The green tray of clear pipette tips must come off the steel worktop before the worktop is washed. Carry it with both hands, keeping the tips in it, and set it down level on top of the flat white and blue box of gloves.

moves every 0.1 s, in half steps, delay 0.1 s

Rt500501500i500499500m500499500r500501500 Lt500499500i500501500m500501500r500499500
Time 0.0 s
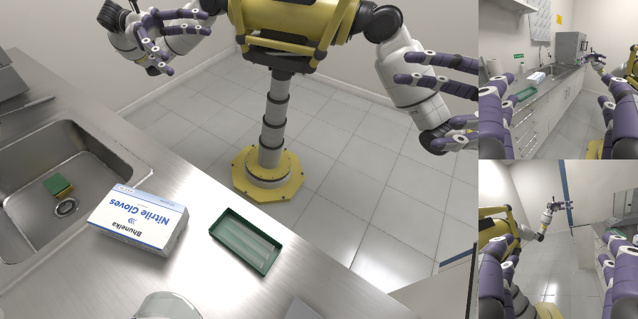C550 R452592454588507454454520414202t529383735i529616735m471616735r471384735e373673573 L603580360401507508508498600202t529617735i529383734m471383734r471617734e705669420

R503502488501500502500t500512500i500488500m500488500r500512500 L493502496500500498500t500488500i500512500m500512500r500488500
R508504473503502505500 L480506489499500496500i500512500m500512500
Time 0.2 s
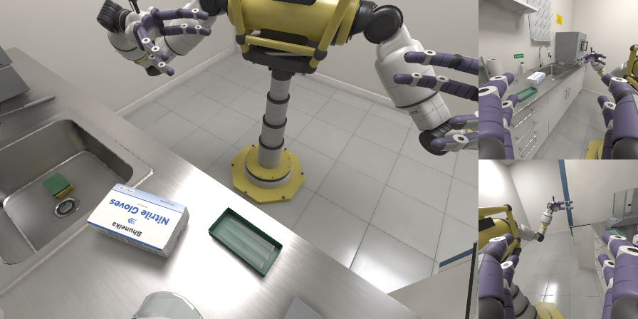C550 R452592454588507454454520414202t529384735i529616735m471616735r471384735e372673573 L603580360401507508508498600202t529616735i529384735m471384735r471616735e705669420

R515504446504502509500t500510500i500489500m500489500r500511500 L462510477497500493500t500489500i500511500m500511500r500489500
R521506421506504512500t500506499i500490499m500490499r500510499 L446514469496498489500t500494500i500511500m500511500r500489500
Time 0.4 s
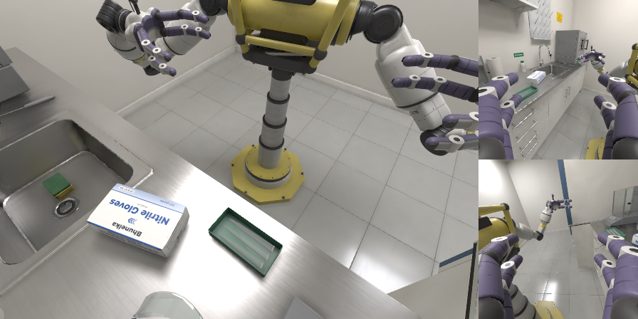C550 R454593450588510454453520414184t529395735i529605735m471605735r471395735e371671571 L601581359401509509509498600185t529606735i529395735m471395735r471605735e705668419

R524506405507504514500t500505500i500489500m500489500r500511500 L437518461497498487500t500495500i500511500m500511500r500489500
R525508403507506516500t500506500i500489500m500489500r500511500e479466396 L433518460497498487500t500495500i500511500m500511500r500489500
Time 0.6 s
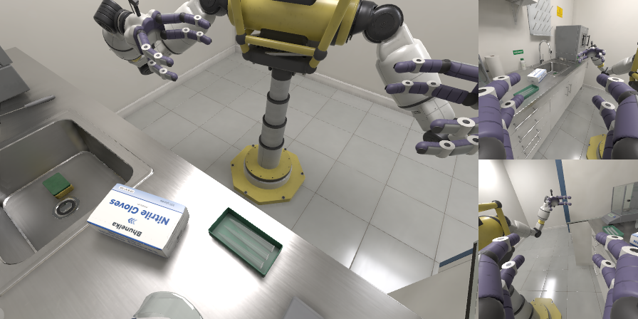C550 R456594441588515454452520415175t529398735i529599735m471599735r471401735e366666564 L594583355401514509509499600175t529602735i529400735m471400735r471600735e705665416

R524506405505508515500t500507500i500489500m500489500r500512500e503488384 L436518458496496489500t500493500i500511500m500511500r500489500
R528506400505508515500t500508500i500489500m500489500r500511500e505482382 L432518457496494489500t500492500i500511500m500511500r500489500
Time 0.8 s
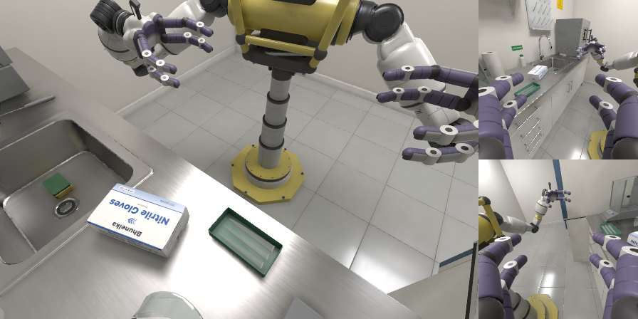C550 R459595431586521454450519415165t529402735i529592735m471592735r471407735e364661553 L587585351402519510510499600166t529598735i529407735m471407735r471593735e704661411

R529508392506508518500t500508500i500489500m500489500r500511500e500462385 L428518454497494487500t500492500i500511500m500511500r500489500
R528508388508510518500t500509500i500489500m500489500r500512500e499452391 L427520452497496487500t500492500i500511500m500511500r500489500
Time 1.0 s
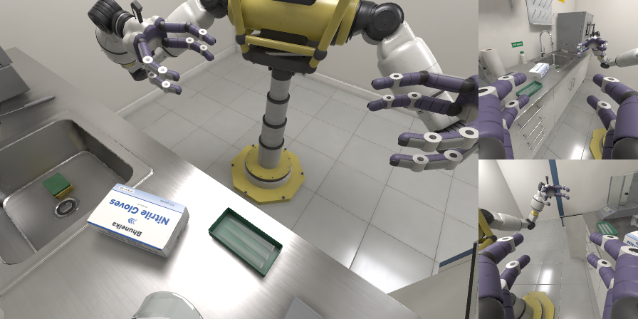C550 R462596420585527454448518416152t529407735i529585735m471585735r471415735e365660540 L580587346403523509509500600153t529593735i529414735m471414735r471586735e702658406

R527508393506510518500t500509500i500489500m500489500r500512500 L431518453496498489500t500492500i500511500m500511500r500488500
R529508392504510517500t500509500i500489500m500489500r500512500 L429520453496498489500t500491500i500512500m500512500r500488500
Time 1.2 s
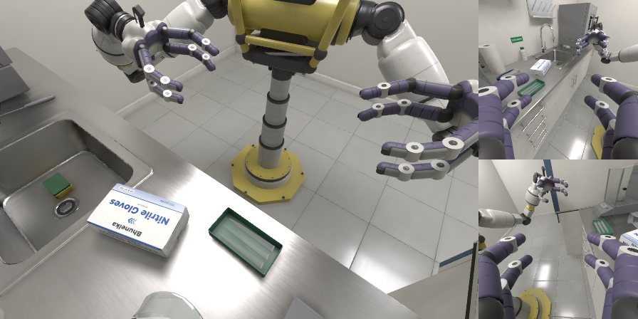C550 R465597409582534454446518418140t529413735i529579735m471579735r471422735e365655527 L573589342405529509510500600142t529588735i529421735m471421735r471579735e698653401

R528510389506510518500t500509500i500490500m500490500r500505500 L430522449497496487500t500491500i500510500m500510500r500490500
R529508392507510516500t500510500i500495500m500495500r500505500 L432522449497498487500t500490500i500505500m500505500r500495500
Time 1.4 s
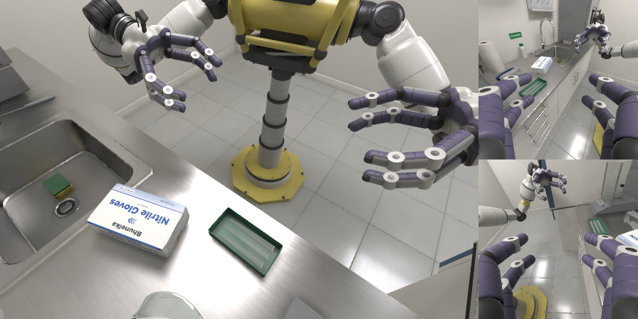C550 R468599397579540453444516419128t529418735i529572735m471572735r471429735e366650515 L565592336406533510511500599129t529582735i529428735m471428735r471572735e693650395

R529508392504510517500t500510500i500496500m500496500r500504500 L432520449496500489500t500490500i500503500m500503500r500497500
R530512388504510517500t500510500 L430524447496500489500t500490500
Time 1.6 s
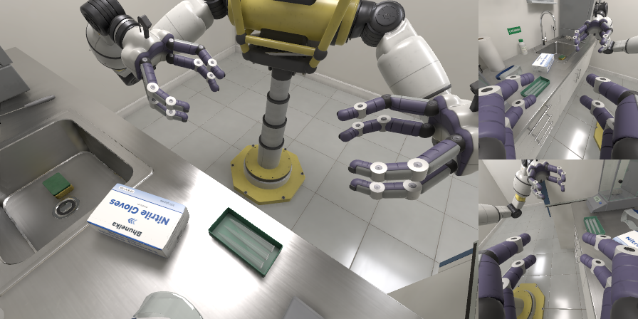C550 R471600386576546453442516420118t529425735i529569735m471569735r471430735e369645504 L558594332408538511512501599120t529576735i529431735m471431735r471569735e688647390

R532514388504508517500t500502500i500491500m500491500r500508500 L431526445496502489500t500498500i500508500m500508500r500492500
R531514392504508517500t500501500i500499500m500499500r500501500 L435524446496502489500t500499500i500501500m500501500r500499500
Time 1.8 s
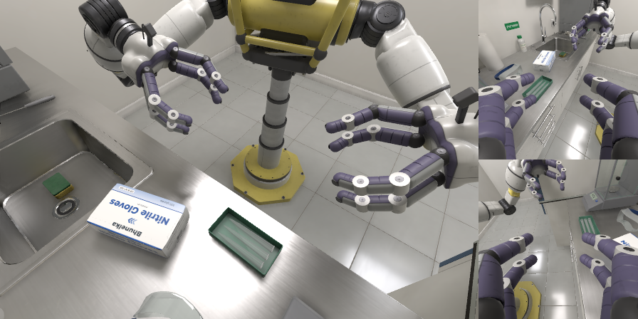C550 R474602374572551454440514421111t529431735i529568735m471568735r471433735e372639494 L551597326410542512514501599113t529570735i529432735m471432735r471568735e681644385

R529514392504510517500t500507499i500491499m500491499r500509499 L435526446496504489500t500494499i500509499m500509499r500491499
R529518392506510518500t500503500i500503500m500503500r500497500 L437530444497506487500t500497500i500497500m500497500r500503500
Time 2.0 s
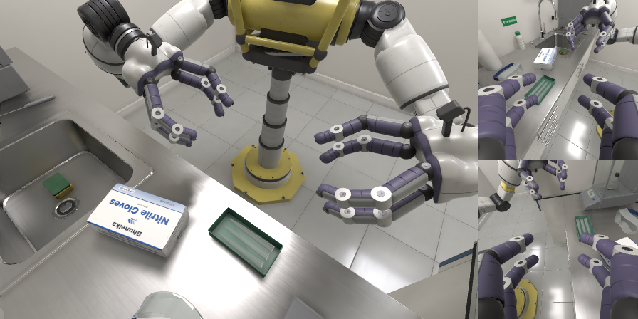C550 R477604364569557454438512422108t529430735i529564735m471564735r471436735e377634484 L544599320412545515517501599110t529571735i529435735m471435735r471565735e673640380

R532520390506510520500i500503500m500503500 L435532444495508486500t500498500
R534524391506510520500 L438536442495508486500e419466469
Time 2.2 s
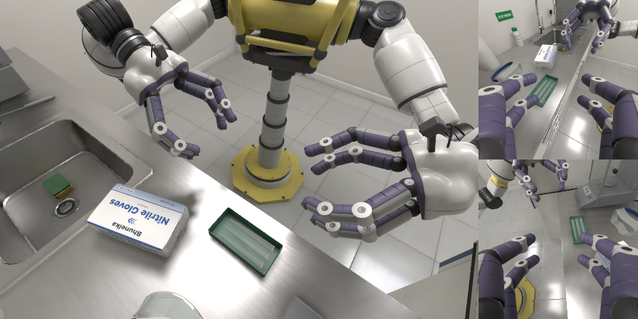C550 R480606352564562455436511424102t529434734i529563734m471563734r471437734e383628475 L538603315415549519521500598105t529567735i529436734m471436734r471563734e666636376

R533526395504510519500 L441538443494510488500
R532532397503510521500 L442542441494512488500
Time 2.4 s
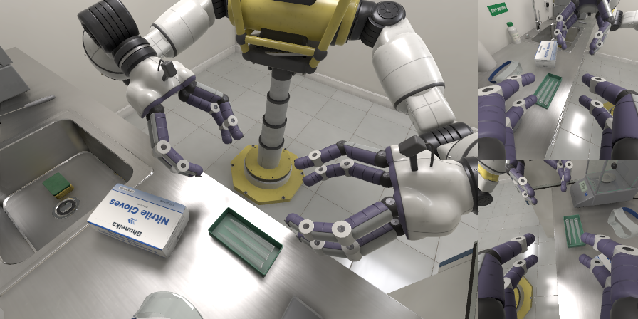C550 R483609341559568457435509425107t529433735i529566735m471566735r471434735e389621466 L532607309418553522526500596109t529567735i529433735m471433735r471567735e656632372

R530538398503510521500 L442548441495514486500
R531544404503510521500 L445552444495514486500
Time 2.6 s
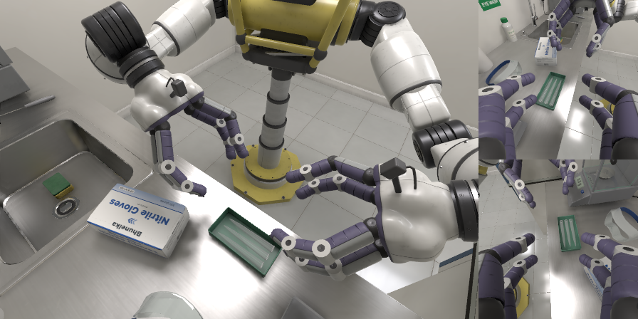C550 R486613330554573458433507426107t529433735i529566735m471566735r471433735e397616459 L526612303422556527533500594109t529567735i529433735m471433735r471567735e647627369

R525544420502510519500 L455548455493512488500
R522536440500508516500 L467540468492508490500
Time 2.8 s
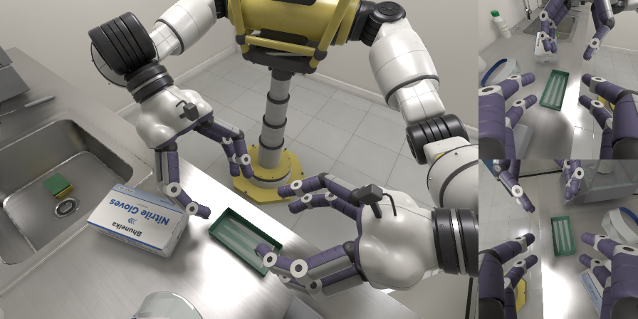C550 R488618321548578459431504427107t529433735i529566735m471566735r471433735e405610452 L521617298426558533540499592109t529567735i529433735m471433735r471567735e636619366

R515524464499508512500 L480528479494504490500
R506510483 L490512489
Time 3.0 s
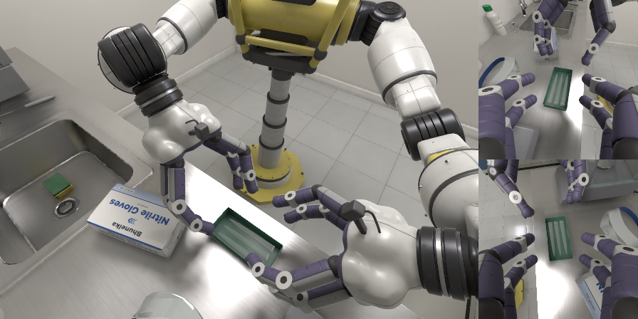C550 R490621316544580460430502428107t529433735i529566735m471566735r471433735e412606448 L519621295429561535544499590109t529567735i529433735m471433735r471567735e629613365

hold
hold
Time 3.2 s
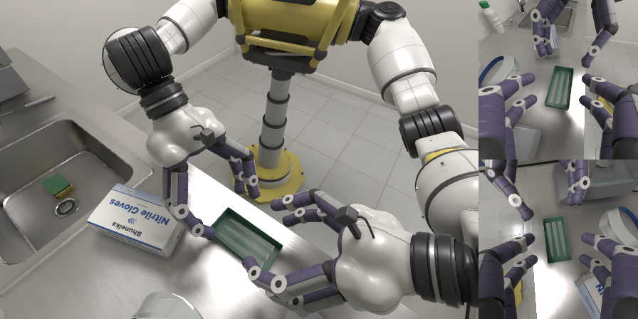C550 R491622314541581459429501430108t529433735i529566735m471566735r471433735e415605447 L518622295430562535544499590109t529567735i529433735m471433735r471567735e625611364

R502500500498500500500
hold
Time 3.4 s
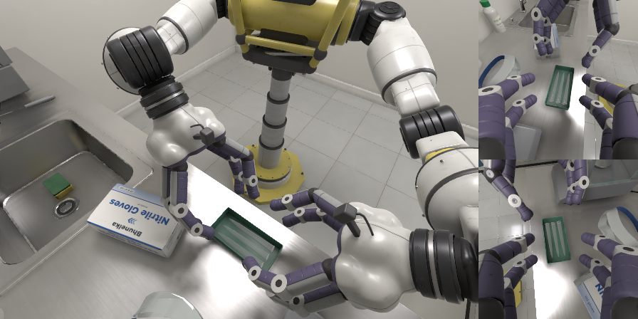C550 R491622314541581458429500430108t529433735i529566735m471566735r471433735e414606447 L518622295430563534543500590109t529567735i529433735m471433735r471567735e626611364

hold
R503512497t500501500i500499500m500499500r500501500 L495512503t500499500i500501500m500501500r500499500
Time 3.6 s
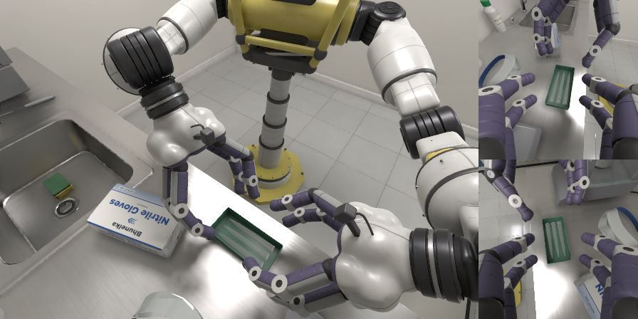C550 R491622314541581458429500430108t529433735i529566735m471566735r471433735e414606447 L518622294430563534543500590109t529567735i529433735m471433735r471567735e627612364

R506526493t500504500i500494500m500494500r500506500 L491524504t500496500i500506500m500506500r500494500
R510546492i500496500m500496500r500504500 L486544505i500504500m500504500r500496500
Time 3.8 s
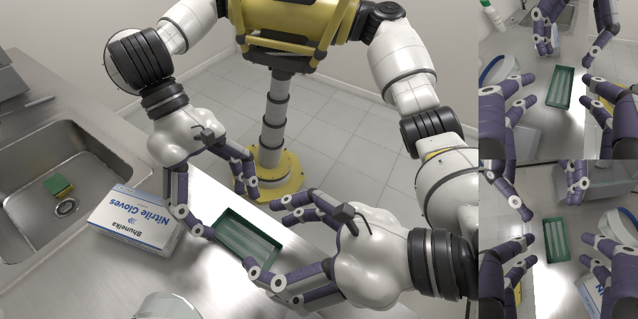C550 R491624314541581458429500430107t529433735i529566735m471566735r471434735e414606447 L517623295430563533543500590108t529567735i529433735m471433735r471567735e627612364

R508554492498500500500t500504500i500494500m500494500r500506500 L486552505t500496500i500506500m500506500r500494500
R507560496t500501500i500499500m500499500r500501500e496534507 L490556508t500499500i500501500m500501500r500499500
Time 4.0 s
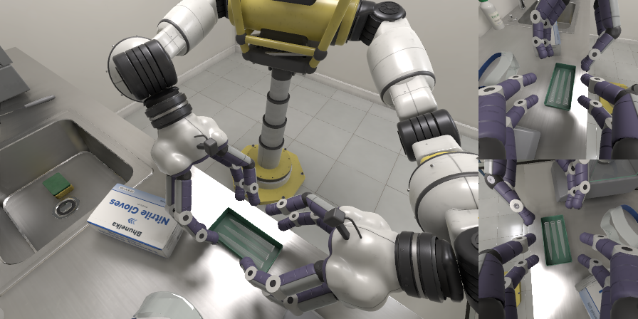C550 R492629313541581458429500430100t529436735i529562735m471562735r471437735e415608447 L516629295430563534543500590102t529564735i529437735m471437735r471563735e627615365

R505560495t500506500i500494500m500494500r500506500e494530509 L493558504t500494500i500506500m500506500r500494500
R503550497t500512500i500489500m500489500r500511500e496528507 L498548501t500488500i500511500m500511500r500489500
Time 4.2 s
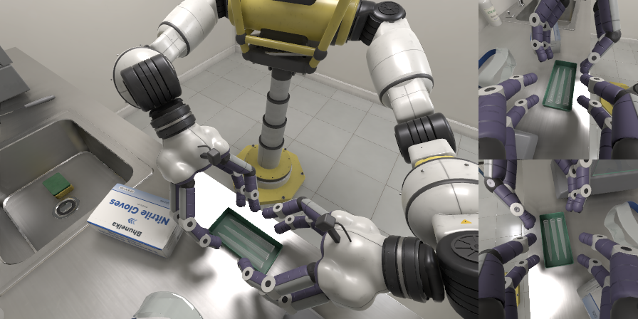C550 R493635312541580458429500430098t529437735i529561735m471561735r471439735e415612448 L515634296430563534543500590099t529563735i529438735m471438735r471562735e627618366

R500536500t500501500i500498500m500498500r500502500 L500534502t500499500i500501500m500501500r500499500
R498516501t500504499i500493499m500493499r500507499 L500514500t500496499i500506499m500506499r500494499
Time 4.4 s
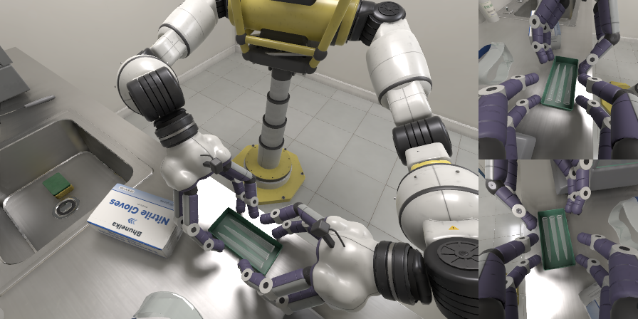C550 R493640312542580457429500430084t529445735i529555735m471555735r471445735e414615448 L515639296430563534543500590085t529556735i529444735m471444735r471556735e628622366

Rt500507499i500489498m500488498r500512498 L500504500500498500500t500494499i500511498m500512498r500488498
Rt500514498i500482497m500481497r500519497 Lt500486498i500519497m500520497r500480497
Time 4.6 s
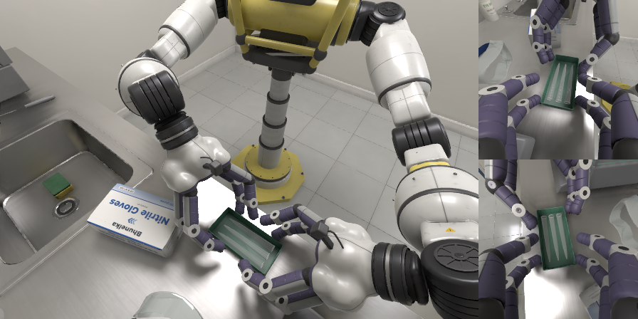C550 R493641312542580457429499430084t529444734i529554734m471555734r471445734e414617449 L514640296430563534543500590086t529557734i529445734m471444734r471555734e628623367

hold
Rt500505499
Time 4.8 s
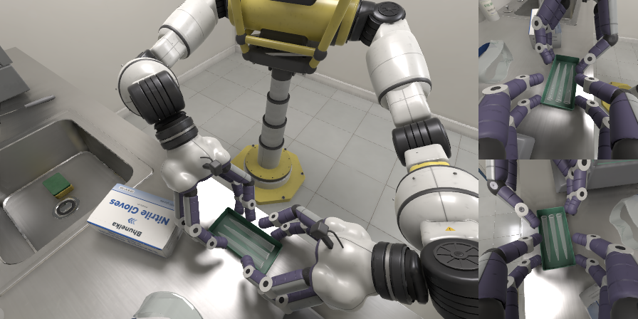C550 R493641312542580457429499430063t529454733i529542732m471553734r471447734e414617449 L514640296429563533542500591064t529547733i529457733m471446734r471554734e628623367

R500500500t500494501i500511502m500497500r500503500 Lt500505501i500490502m500503500r500497500
Rt500493502i500512503m500496500r500504500 Lt500507502r500496501
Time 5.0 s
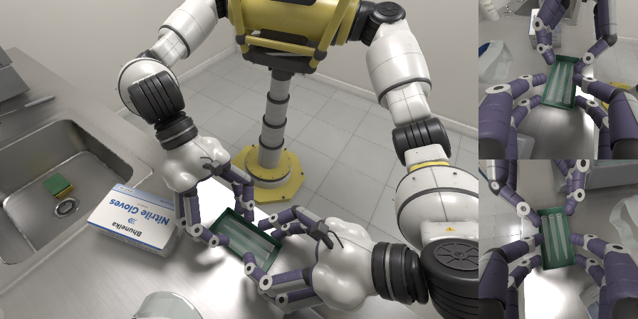C550 R493641312542580457429500430056t529456733i529538732m471553734r471447734e414617449 L514640296430563533543500591057t529544733i529461732m471446734r471554734e628623367

Rr500505500 Lm500504500r500495500
R500498500i500504501m500494500r500506500 L500500500m500505500r500494500
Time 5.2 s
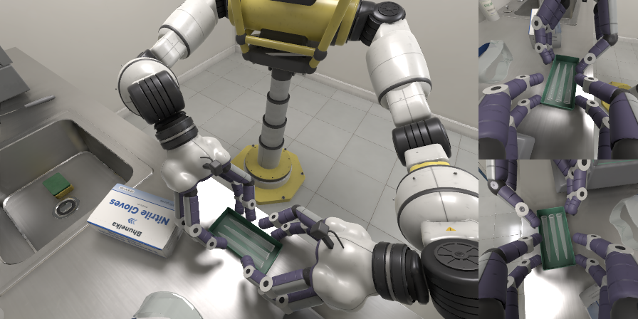C550 R493641312542580457429500430072t529450734i529548734m471554735r471446735e414617449 L515640296430563533543500591073t529550734i529452734m471446735r471555735e628623367

R500488500r500507500 L498488500m500506500
R500470500m500493500 L498470500m500507500r500493500
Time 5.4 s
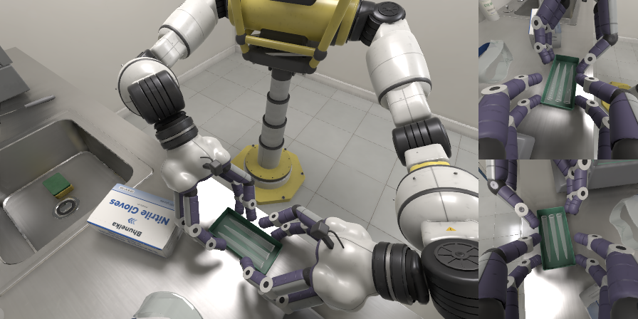C550 R493641312542580457429500430075t529449735i529550735m471554735r471446735e414617449 L515640296430563533543500591075t529551735i529450734m471445735r471554735e628623367

R500448500m500492499r500508499 L498446501m500508499r500492499
R502432500m500491499 L500432502
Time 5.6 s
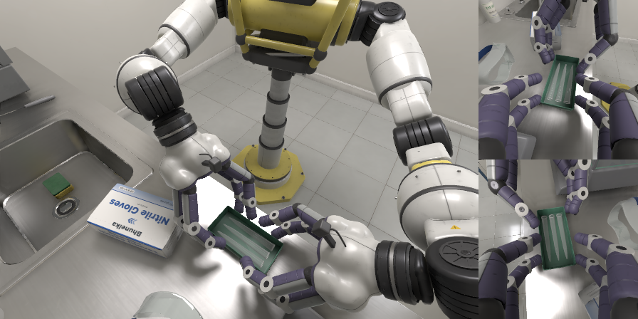C550 R493637312542580457429500430075t529449735i529550735m471554735r471447735e414615448 L515637296430563533542500591075t529551735i529450734m471446735r471554735e628622366

R502426499m500490499r500509499 L500426500m500509499r500491499
R502428499m500490498r500509498 L500430500r500491499
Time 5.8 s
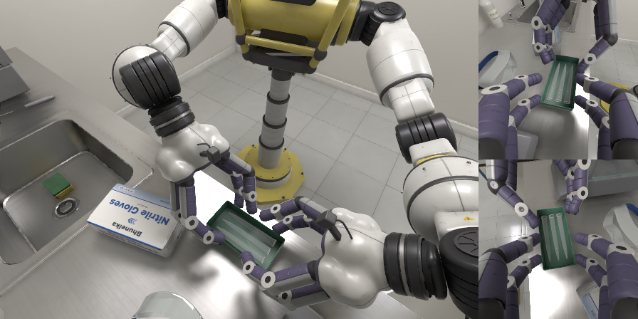C550 R493630312542580457429500430075t529449735i529550735m471554735r471447735e415612447 L515629296430563533542500591076t529551735i529450734m471446735r471554735e628618366

R502440499m500489498r500510498e506460493 L500442500m500510498r500490498
R502460500e501470496 L498458501m500511498e488480497
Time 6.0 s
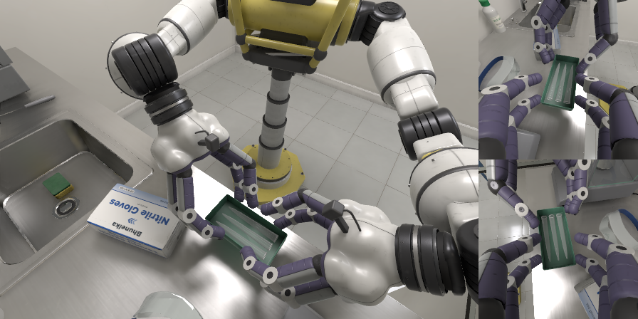C550 R493622312542580458429500430075t529449735i529550735m471554735r471447735e416607446 L515622296430563533542500591076t529551735i529450734m471446735r471554735e627613365

R500480500m500488498r500511498 L498480500m500512498r500489498
L498496500m500512498
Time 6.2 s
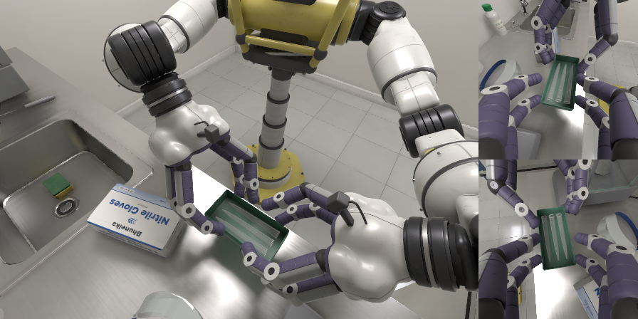C550 R493619312541581458429500430075t529449735i529550735m471554735r471447735e416603445 L515618296430563533542500591076t529551735i529450734m471446735r471554735e626610364

Rm500487498r500512498 Lm500512498r500488498
Lm500513498r500487498
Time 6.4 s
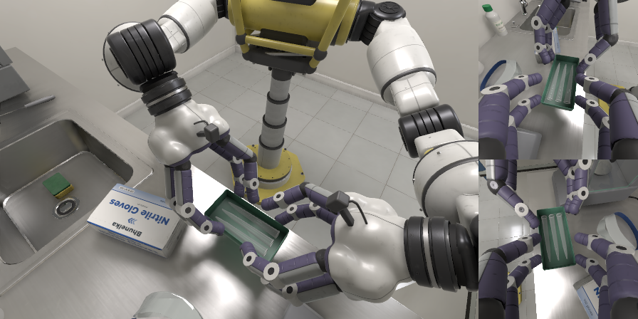C550 R493619312542581458429500430075t529449735i529550735m471554735r471447735e416603445 L515618296430563533542500591076t529551735i529450734m471446735r471554735e625610364

Rm500486497r500513498
Rm500485497 Lm500514497r500486497
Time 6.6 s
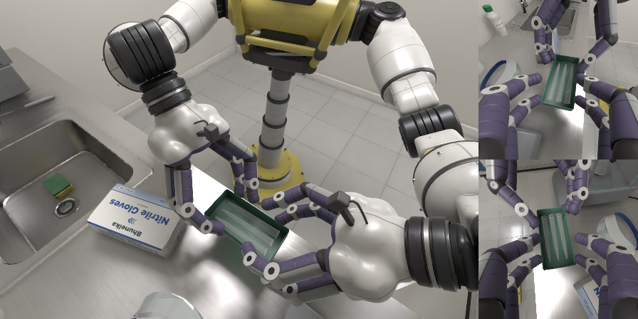C550 R493618312542580457429500430075t529449735i529550735m471554735r471447735e416603445 L515618296430563533542500591076t529551735i529450734m471446735r471554735e625610364

Rr500514497
R494500501m500485497 L493500503m500515497r500485497
R481498502500498498500m500484497r500515497 L481498504500498500500
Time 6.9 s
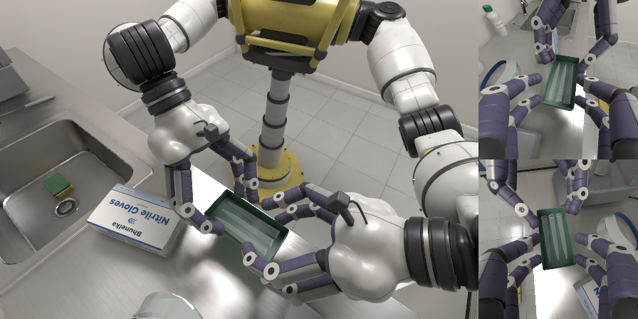C550 R493619312542580458429500430075t529449735i529550735m471553735r471447735e416603445 L514618296430563533543500591076t529551735i529450734m471446735r471554735e625610364

R462496505500496498500 L463496508500496500500m500516497r500484497
R443494507499494498500m500483497r500516497 L446494512500494500500
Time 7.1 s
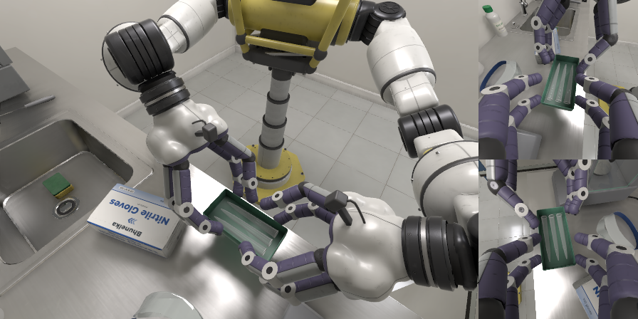C550 R491618312542580458429500429075t529449735i529550735m471553735r471447735e415603446 L513618297429563533542500591076t529551735i529450734m471446735r471554735e624610364

R426494509499494498500 L430494517500492500500m500517497r500483497
R407492511499492498500m500482497r500517497 L415492519500490502500
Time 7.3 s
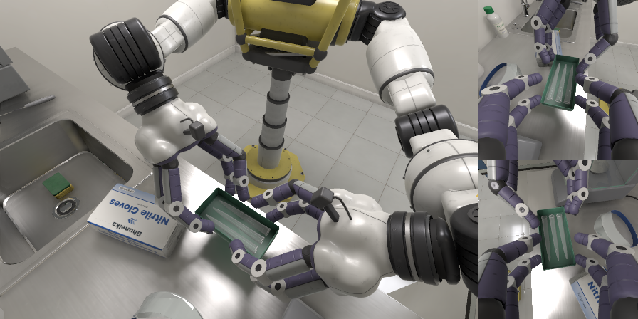C550 R486618313543580458431500428075t529449735i529550735m471553735r471447735e413603447 L508617298429563532541499591076t529551735i529450734m471447735r471554735e622611365

R398494513500490498500m500482496r500518497 L404494523500490502500r500482497
R392496512499490498500m500481496e455492524 L398494523500490502500m500518497
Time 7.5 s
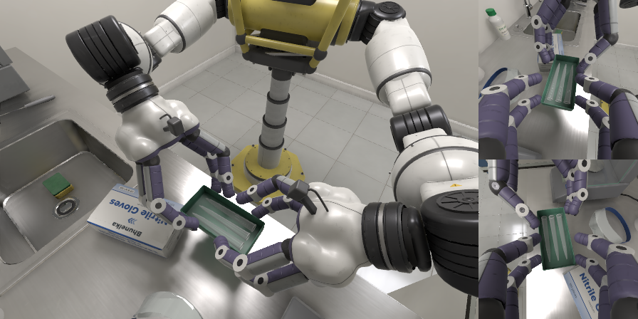C550 R477617314545579459433500426075t529449735i529550735m471553735r471447735e408604449 L499616299428563530538499593076t529551735i529450734m471447735r471554735e619611365

R390496513499490498500r500519496 L398494523500490502500r500481497
R390496513498492500500m500481496 L396496523500488502500m500519497e448510510
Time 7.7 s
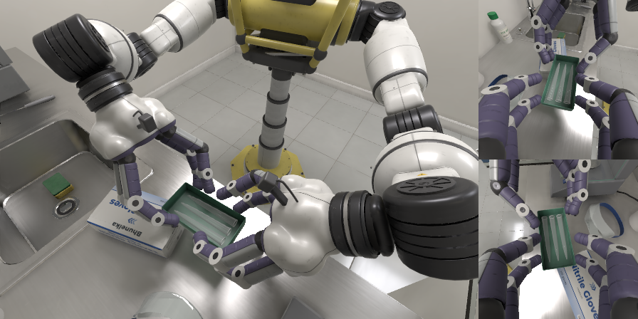C550 R466616316547579461436500423075t529449735i529550735m471553735r471447735e404603452 L489616302427563527535499594076t529551735i529450734m471447735r471554735e614611366

R392498512500492500500r500520496 L398498523500488502500r500480497e447514514
R392498512500492500500m500480496 L398500523500488502500
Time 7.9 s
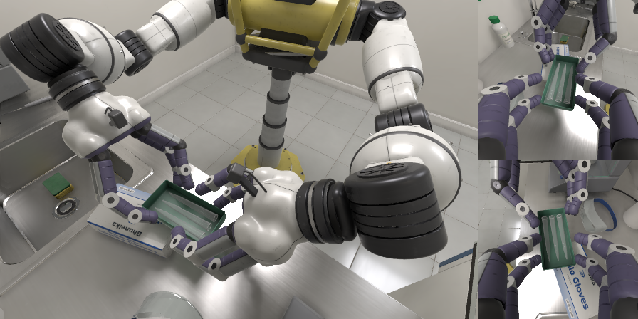C550 R454616317549578462439500421075t529449735i529550735m471553735r471447735e400602455 L478615304426563525531499595076t529551735i529450734m471447735r471554735e608611367

R395498510498492500500r500521496 L400498522500490502500m500520496r500479496
R405502513498492500500m500479496 L409502522498490501500
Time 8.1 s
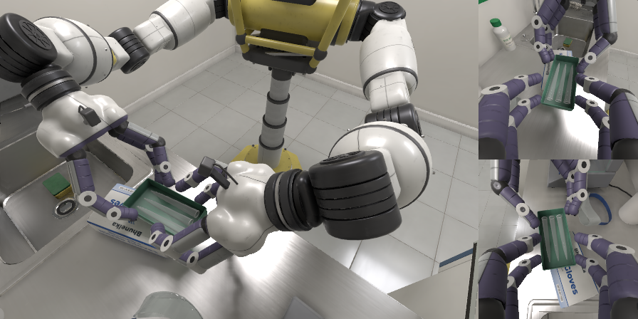C550 R443616319551578464442500419075t529449735i529550735m471553735r471447735e397600456 L467615306425563522527499596076t529551735i529450734m471447735r471553735e602611368

R422510508500494500500r500522496 L426510518498490501500m500521496r500479496
R441516505500496500500m500478496 L443516513499492504500m500521496r500478496
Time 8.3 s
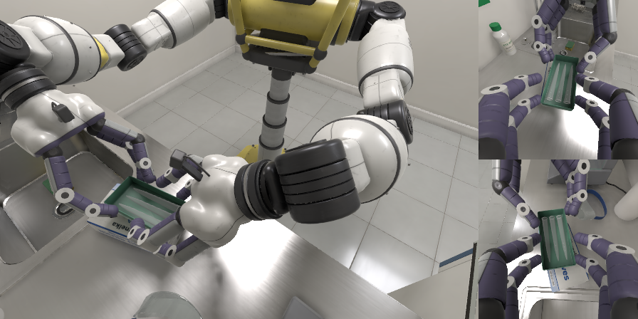C550 R433616320554577465445500416075t529449735i529550735m471553735r471447735e395599457 L457615309425563520524499597076t529551735i529450734m471447735r471554735e596610369

R460522503500498502500r500523496 L461524507m500522496
R477530503 L478532505r500477496
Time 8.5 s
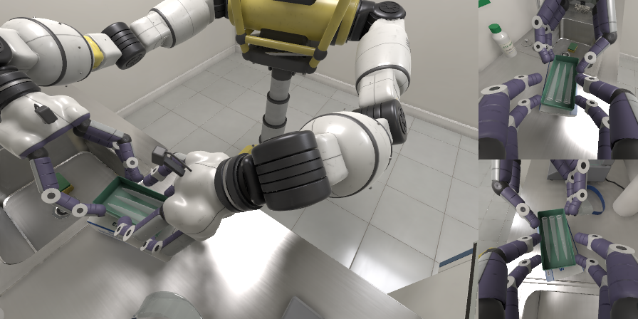C550 R426617321555576466447500415075t529449735i529550735m471553735r471447735e395598458 L451616310424563517522499598076t529551735i529450734m471447735r471553735e593611370

R490532500m500477496 L489534504500498502500
R498526500r500524495 L498526500m500523496r500476496
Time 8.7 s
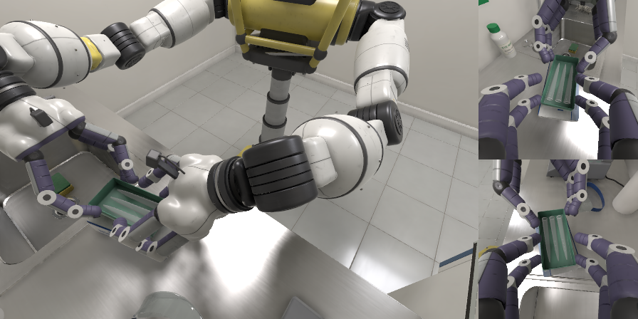C550 R423620321555577466448500415075t529449735i529550735m471553735r471447735e394599458 L448620311424562517521499598076t529551735i529450734m471447735r471553735e592612371

R502516499m500476495r500525495 L500514500
L500506500m500524495r500476495
